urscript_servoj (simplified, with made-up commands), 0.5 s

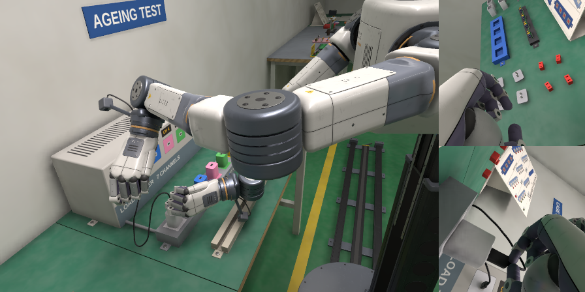R joints 47 -5 -91 68 -46 -59 19, 605 169 119, 95 -29 -9, 29 95 5, 0, tips 14 39 107, 19 52 109, 7 45 63, -10 43 56, -22 42 51. L joints 85 35 -91 81 54 -105 130, 640 285 217, 13 -1 -99, -10 -100 0, 10, tips 18 -29 106, 18 -65 108, 6 -43 74, -10 -41 66, -22 -39 59. Torso joints 757. Base. Camera 352 749 608, 16 -86 -49, -99 -14 -7
right: servoj([0.8183, -0.0902, -1.5965, 1.1844, -0.8107, -1.0221, 0.3245])
right: rq_move(255)
right: set_thumb([0.014, 0.039, 0.107])
right: set_index([0.019, 0.052, 0.109])
right: set_middle([0.007, 0.045, 0.063])
right: set_ring([-0.010, 0.043, 0.056])
right: set_little([-0.022, 0.042, 0.051])
left: servoj([1.4799, 0.6095, -1.5823, 1.4174, 0.9382, -1.8314, 2.2699])
left: rq_move(228)
left: set_thumb([0.018, -0.029, 0.106])
left: set_index([0.018, -0.065, 0.108])
left: set_middle([0.006, -0.043, 0.074])
left: set_ring([-0.010, -0.041, 0.066])
left: set_little([-0.022, -0.039, 0.059])
set_torso([0.757])
set_base([0.000, 0.000, 0.0000])

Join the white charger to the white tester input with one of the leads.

right: servoj([0.8196, -0.0839, -1.5904, 1.2101, -0.7872, -1.0329, 0.2918])
right: rq_move(222)
right: set_thumb([0.018, 0.027, 0.107])
right: set_index([0.017, 0.067, 0.108])
right: set_middle([0.007, 0.044, 0.071])
right: set_ring([-0.010, 0.041, 0.066])
right: set_little([-0.021, 0.040, 0.057])
left: servoj([1.4811, 0.6095, -1.5819, 1.4167, 0.9387, -1.8319, 2.2687])
left: set_thumb([0.018, -0.028, 0.107])
left: set_middle([0.006, -0.044, 0.074])
set_base([0.000, 0.000, -0.0006])
